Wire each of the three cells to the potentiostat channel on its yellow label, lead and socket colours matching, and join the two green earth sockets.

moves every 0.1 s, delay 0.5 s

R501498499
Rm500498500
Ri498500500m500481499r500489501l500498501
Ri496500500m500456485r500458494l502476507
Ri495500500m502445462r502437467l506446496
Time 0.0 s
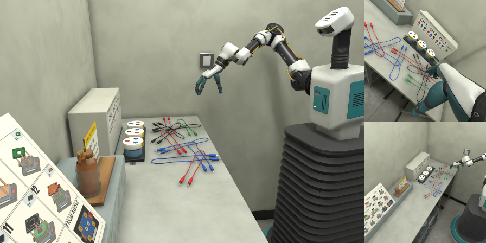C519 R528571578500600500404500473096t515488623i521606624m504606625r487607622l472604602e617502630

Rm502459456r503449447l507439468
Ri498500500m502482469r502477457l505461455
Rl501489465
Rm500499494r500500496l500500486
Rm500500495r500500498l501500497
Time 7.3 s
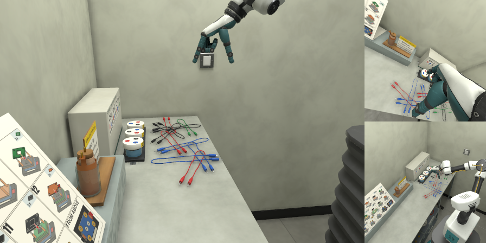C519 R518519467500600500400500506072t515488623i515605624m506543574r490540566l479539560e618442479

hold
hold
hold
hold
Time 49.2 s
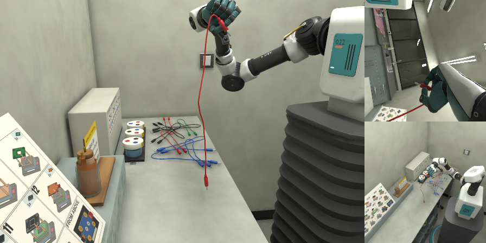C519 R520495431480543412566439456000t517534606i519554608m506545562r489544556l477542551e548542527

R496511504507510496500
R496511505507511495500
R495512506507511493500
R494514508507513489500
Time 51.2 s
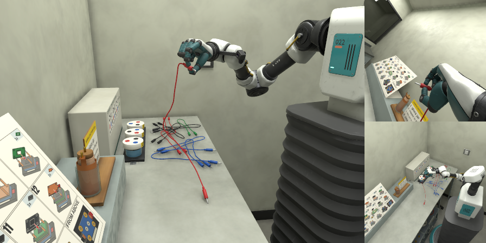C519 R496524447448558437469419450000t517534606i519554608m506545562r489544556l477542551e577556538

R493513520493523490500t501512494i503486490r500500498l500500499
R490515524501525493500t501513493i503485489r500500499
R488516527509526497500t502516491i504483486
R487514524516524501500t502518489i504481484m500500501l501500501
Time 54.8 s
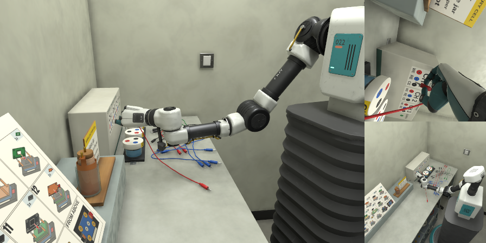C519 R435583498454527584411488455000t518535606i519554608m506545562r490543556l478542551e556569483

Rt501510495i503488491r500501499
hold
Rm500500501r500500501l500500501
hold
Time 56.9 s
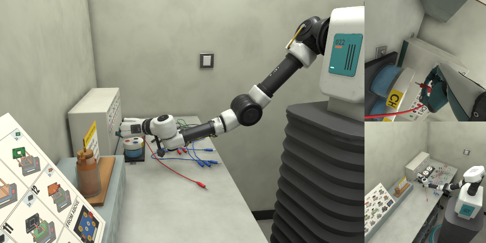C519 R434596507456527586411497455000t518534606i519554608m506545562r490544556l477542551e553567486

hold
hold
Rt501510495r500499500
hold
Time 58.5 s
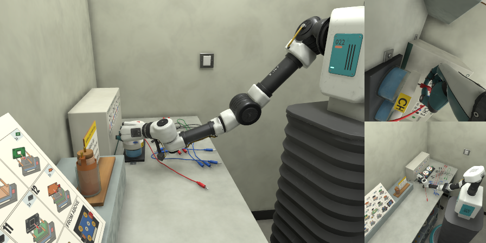C519 R434600507456527586411497455000t517534606i519554608m506545562r490543556l478542551e552566486

R502506500t503521487i505479482
R503506501t504523486i506478481
R503507501
R503508501
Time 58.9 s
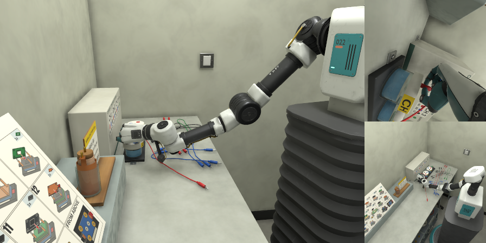C519 R434601507456527586411497455000t517534606i519554608m506545562r490543556l478542551e551565486

R504509501
R504509501
R504508501
R504510501
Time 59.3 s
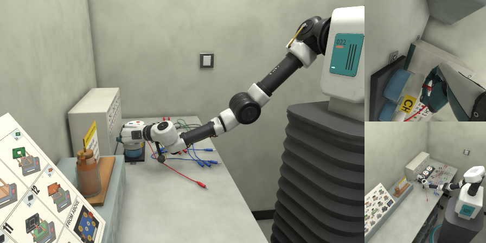C519 R434602507456527586411496455000t517535606i519554608m506545562r490543556l478542551e551565486

R505512502
R505512502t504522485i505478483
R505512502
hold
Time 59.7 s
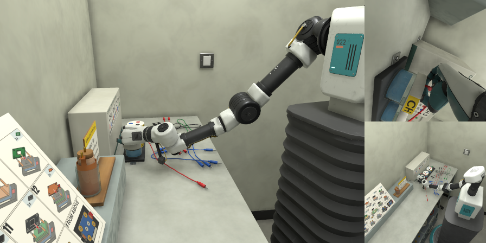C519 R434603507456527586411496455000t516535606i519554608m506545562r490543556l478542551e551565486

hold
R504508501t505520487i505479484
R503506500t502510495i502489494
R503505500t500499500i500499500
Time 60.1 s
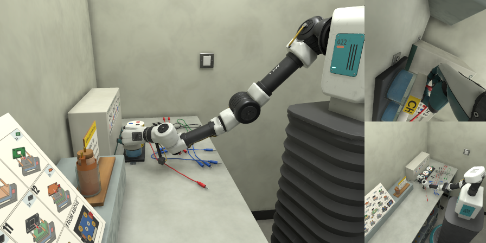C519 R434604507456527586411495455000t515535605i519555608m506545562r490543556l478542551e551565486

R503505500t500497500i499502500
R504502498t500495501i499504500
R505495495t501493501i498507499m500499504r500499502l500499501
R509485488t502496501i499507499m500499506r500498506l501497503
R512476481499500501500t502500500m500500506r500499505l501498506
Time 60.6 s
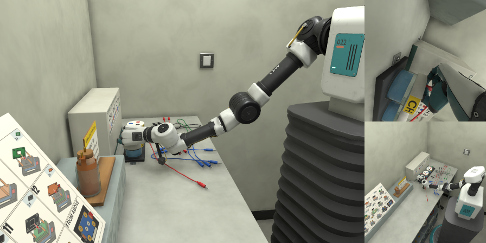C519 R434604507456527586411496455000t515536606i519555608m506545562r490543556l478542551e551565486

R515472479493501505500t502502500i500501500m500500506r500499503l500499503
R516471482486503509500t500495500i499506500m500500505r500500502l500500502
R516474492480506511500t499484504i498517504m500499505r500500502l500500502
R515479501477507512500t497481512i498521512r500500502
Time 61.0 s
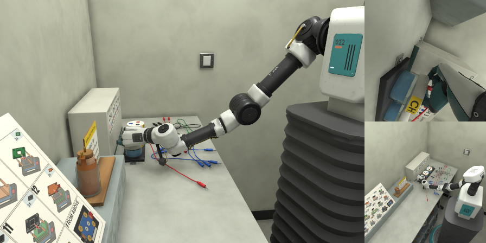C519 R435605506456527586411497455007t515531606i518560609m506545563r490543556l478542551e552566486

R515483509475507513500t497483512r500500502
R516485514474508513500r500500502l500500502
R516487516473508511500t498496502r500500502
R517489518474507510500
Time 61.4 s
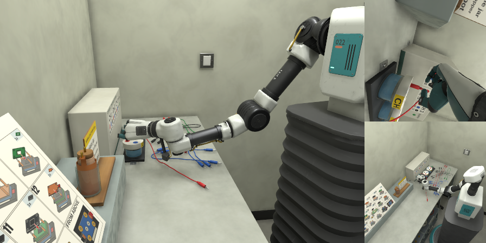C519 R440595498455533583411486457011t517529606i517566608m506544571r490541561l478540555e560572483

R518491521473507509500t502500500r500499501
R518494524473507509500r500499501
R519497525472507507500l501499501
R520500526473508505500
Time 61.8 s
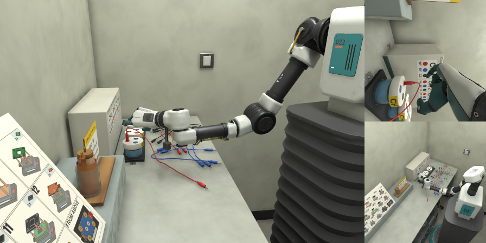C519 R447588502455556570413456480043t514507619i515587620m506543574r490541564l478540558e568576489

R520503527472509504500
R520506527473509502500
R521510527472509499500
R520514526472510497500
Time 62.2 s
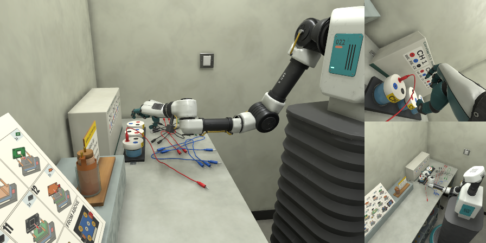C519 R453586509453572551418443505043t515507619i515587620m506543574r490540566l478540559e573577497

R519518524473511495500
R517521522474511494500
R514523518474512494500
R511525514475512494500
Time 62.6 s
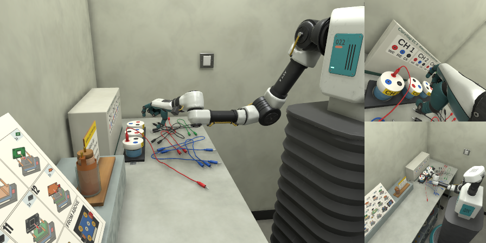C519 R461589519453585525424447537043t515507619i515587620m506543574r490540566l479539560e580575513

R507529508479510496500
R504531504484507497500
R502525500491504498500
R501516498
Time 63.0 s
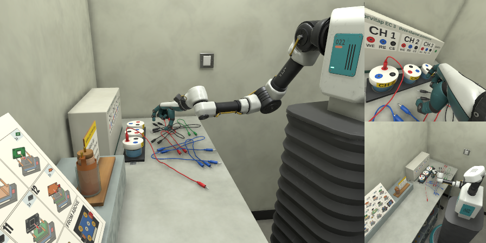C519 R469597529459591496429471565043t515507619i515587620m506543574r490540566l479539560e586567529

R501507498
hold
hold
hold
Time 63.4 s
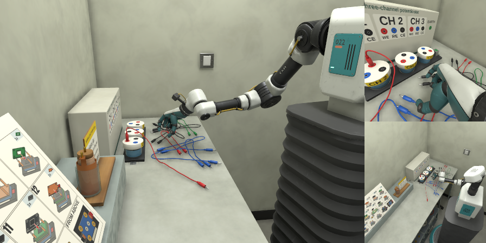C519 R472609532463589473439499579043t515507619i515587620m506543574r490540566l479539560e587564533

R500499499
R499499500
hold
hold
hold
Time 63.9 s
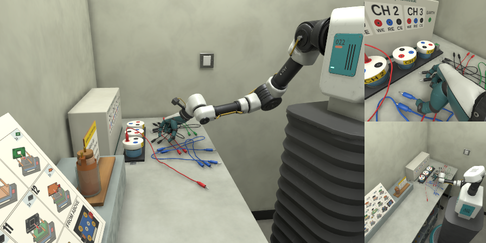C519 R473614532463588471440501580043t515507619i515587620m506543574r490540566l479539560e587566531

R495503494500500501500
R489507489500501501500
R486509486500501501500
R486509487500501501500
R489510490
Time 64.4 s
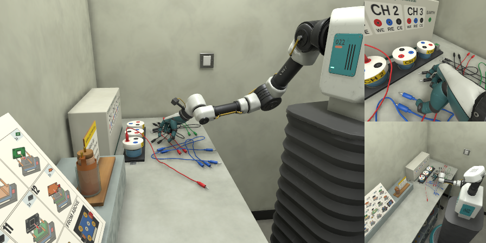C519 R472614532463588471440501580043t515507619i515587620m506543574r490540566l479539560e586566531

R493511493
R497509496501500501500
R500506497
R504502494
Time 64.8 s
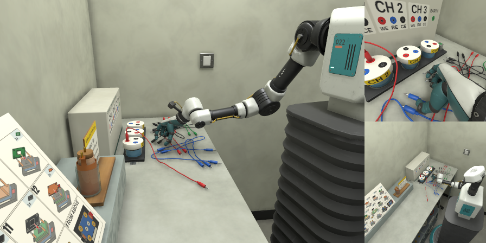C519 R467618528461588471441501581043t515507619i515587620m506543574r490540566l479539560e582570522

R508500489
R511500485t499499500
R513499483
R513499483
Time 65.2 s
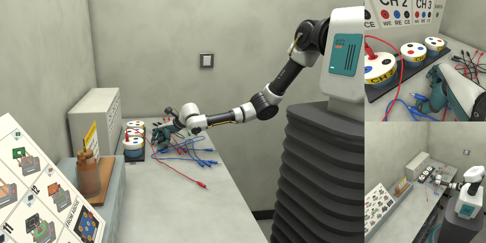C519 R465622526461587471441500581043t515507619i515587620m506543574r490540566l479539560e580572518

R511500485t499501497i500497495
R506501491t499503499i500497500
R501502496t500511499i501490499m500500498r500500498l500501498
R496503500t501521496i502479496m500500497r500500497l500500497
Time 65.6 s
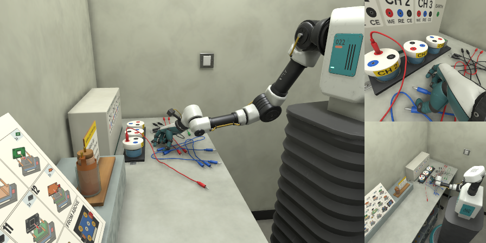C519 R468623522460587471441500581042t516508619i515587620m506543574r490540566l479539560e582573517

R494505504t501525494i502476493m500500497r500500497l501500497
R493506506t501526492i503477491m500500497r500500497l501501497
R493505506t501519489i503484488m500500497r500500497l501501497
R494504504t498482494i498517495m500500502r500500502l500500503
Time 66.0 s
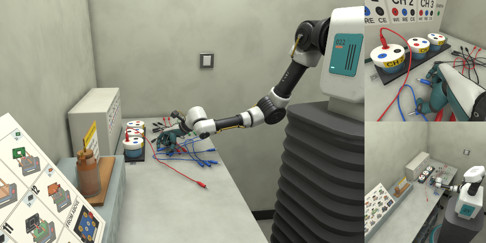C519 R471623517460587471441500581037t516511618i516582619m506543574r490540566l479539559e586575515

R495504504t497476494i498521496m500501503r500500502
Rt497475496i498522498
Rt498483497i499506500m500500503r500500502
Ri500499501
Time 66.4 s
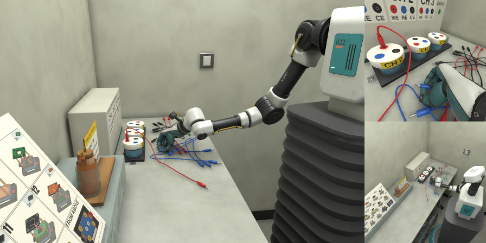C519 R469625519460587471441500581000t519536611i518557610m506543570r490540562l479540555e583575514

Rt498499498i500495502
Rt499505499i500496501
Rt499506499i500495501
Rt499505499i501495500
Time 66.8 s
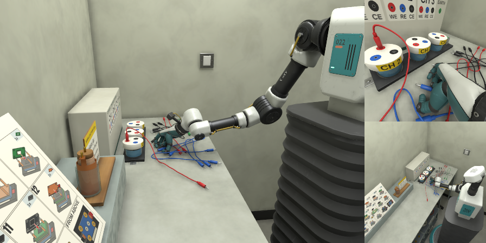C519 R467626520460587471441500581031t517516607i516579606m506544572r490540564l479539559e582575513

Rt500505500i501495500
Rt500505500i501495500
Ri500495500
Ri500495500
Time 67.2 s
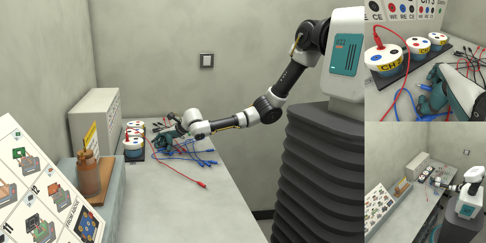C519 R467626520461587471441500581028t517516607i516574608m506544574r490540566l479539559e582575513

Rt499504500i500495500
Rt499504500i500495500
Rt499505500i500495500
Rt500505500i501495500
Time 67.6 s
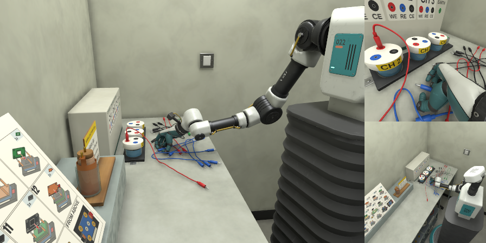C519 R467626520460587471441500581019t518521606i518567608m506544574r490540566l479539559e582575513

Rt500505500i501495500
Rt500504500i501495500
Rt499504500i500495500
Rt499504500i500495500
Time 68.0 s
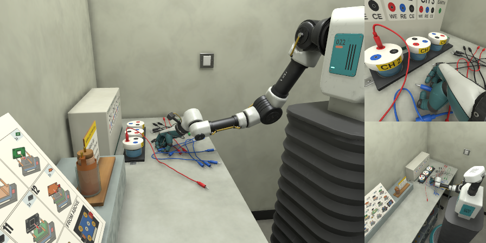C519 R467626520460587471441500581012t518526606i518561608m506544574r490540566l479539559e582575513

Rt499500500i499500500
Rt500509496i502492495m500500498r500501499l500500499
Rt502517490i504484488m500500497r500500497l500500497
Rt503524486i505480484m500500497
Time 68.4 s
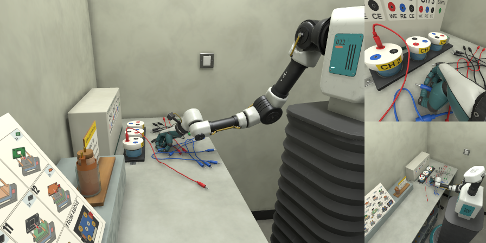C519 R467626520460587471441500581004t518530606i519556608m506544574r490540566l479539559e582575513

Rm500500497r500500497
Rt502523485i505477482m500500497r500500497l501501498
Rm500500497l501501498
Rm500500497r500500497l501501498
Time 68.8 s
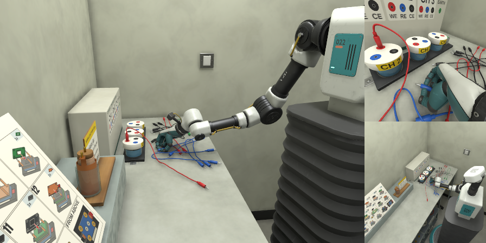C519 R467626520460587472441500581001t519533606i519554607m506544573r490540564l479539558e582575513

Rm500500497l500500498
Rm500500497r499501497l500500498
R500495500
R500486499t502522485m500500497l500501498
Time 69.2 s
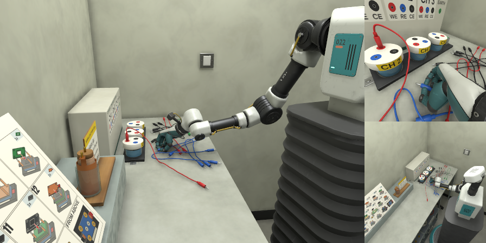C519 R467626520460587472441499581000t518534606i519555608m507544569r491540561l479540555e582575513

R499468498498500500500t502520486i505477481r500501499
R500453497496501500500t501516490i504481485m500501497r500501498l500501498
R502444494492500499500t500512493i503484489
R504442490487499498500t500510494i503486490r500501499l500501499
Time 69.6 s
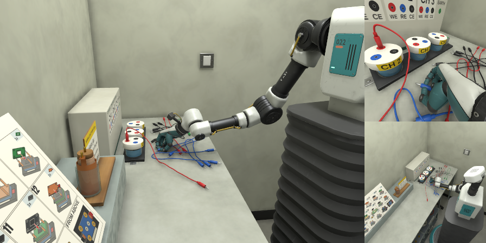C519 R468626520461587472441500581000t518535606i519555609m507544565r490541558l479540553e582575513

R505443486486498496500t501513492i504484488m500501500r500502499
R505443483487497494500t502516490i504482486
R505442480489495492500t502518489i505480485r499501500
R506443479490495492500t502520487i505478482
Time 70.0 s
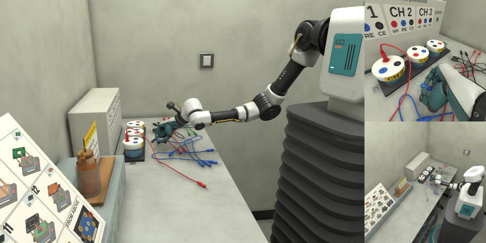C519 R467612519460586468442503581000t518535606i519555609m507544562r490541556l478542551e582573519

R506444479491496492500t503522485i506477480
R506442479491496492500
R505442482491497493500
R504442484490498494500
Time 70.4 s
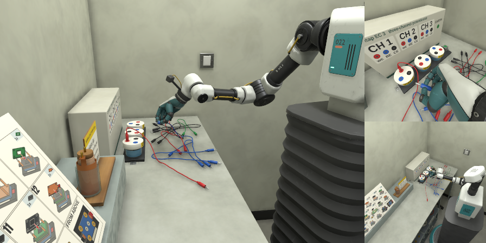C519 R470589513466581452440521577000t518535606i519554609m507545562r490543555l478542550e580561534

R504441486490499495500
R504441488489499495500
R503440491488500496500
R502441493487501496500
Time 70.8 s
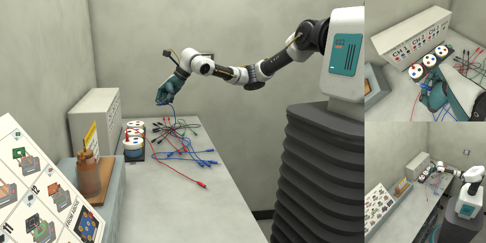C519 R473563504479576439439539569000t518535606i519554609m507546562r489543555l478542550e570542545

R502441493485502497500t502520487i506478482
R502442493483502497500t501516490i504481485
R502442494481501497500t501512493i504484489m500500499r500501499l500500499
R502444494479500497500t501509495i503487491
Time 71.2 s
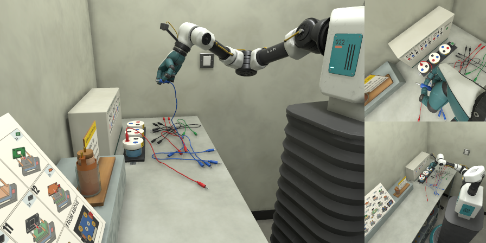C519 R474542499484568429442552563000t518535606i519555609m507546562r489543555l478542550e566532548

R501448494479500497500l500499500
R501452495481500497500t501512493i504485489m500500501r500500501
R502459495483499497500t501514492i504483487
R502463495484498497500t502517490i505481485l501500501
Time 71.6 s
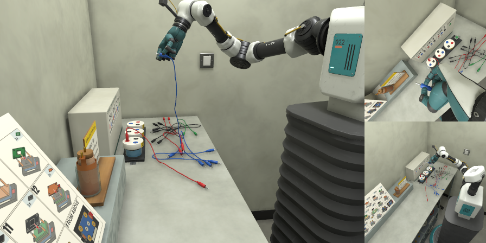C519 R475517496485552416446567551000t518535606i519555609m507546562r489543555l478542550e560522549

R501467496485498498500t502519488i505479483
R501470497486498498500t503521486i506478481
R501477497489498498500t503522486i506477480
R502484497493499499500
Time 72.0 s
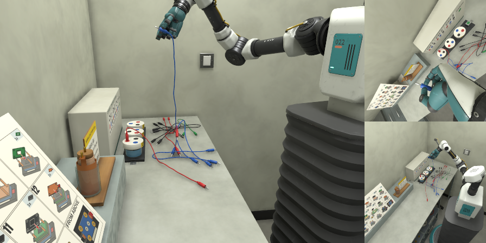C519 R476494494487524404450582527001t518534606i519554608m507546562r490544555l477541550e554517546

R502491498
R501496499499500500500
hold
hold
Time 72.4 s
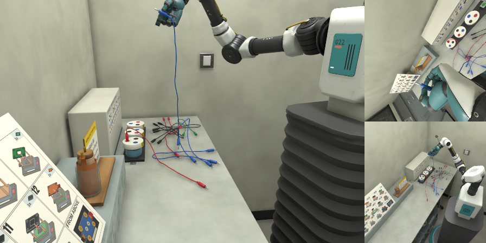C519 R476483493490507401452587511000t518535606i519554608m507546562r490544556l478542551e552516544

hold
hold
hold
R502499498
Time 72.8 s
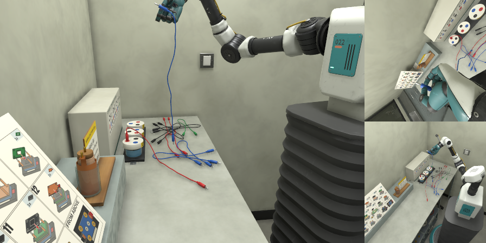C519 R476480493491502400452588506000t518535606i519554608m507546562r490544556l478542551e550515543

hold
hold
hold
hold
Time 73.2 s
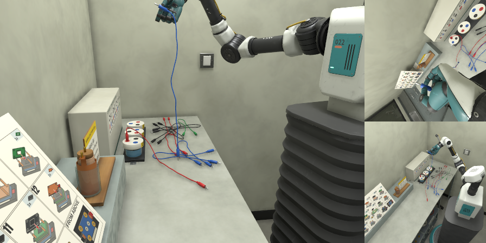C519 R476480493491502400452588506000t518535606i519554608m507546562r490544556l478542551e550515543

hold
hold
hold
hold
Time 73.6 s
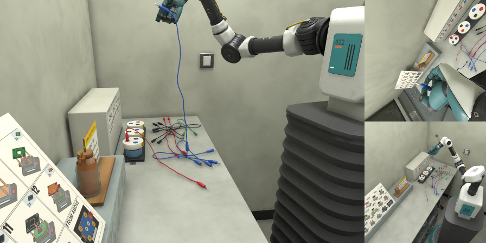C519 R476480492491502400452588506000t518535606i519554608m507546562r490544556l478542551e551515543

hold
hold
hold
hold
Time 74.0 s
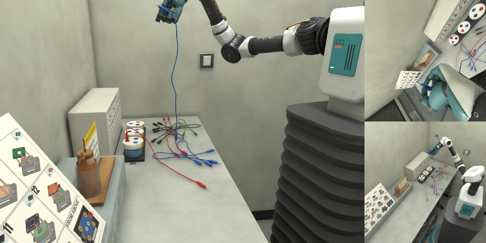C519 R476480492491502400452588506000t518535606i519554608m507546562r490544556l478542551e551515543

hold
hold
hold
hold
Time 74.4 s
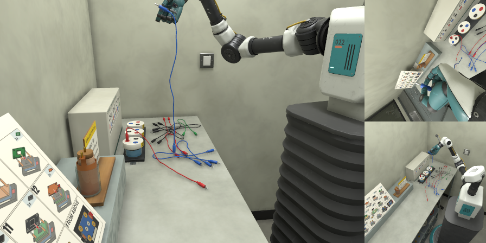C519 R476480492491502400452588506000t518535606i519554608m507546562r490544556l478542551e551515543

hold
hold
hold
hold
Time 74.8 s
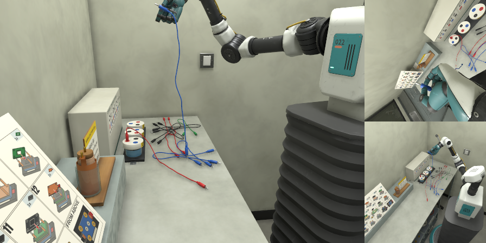C519 R476480492491502400452588506000t518535606i519554608m507546562r490544556l478542551e551515543

hold
hold
hold
hold
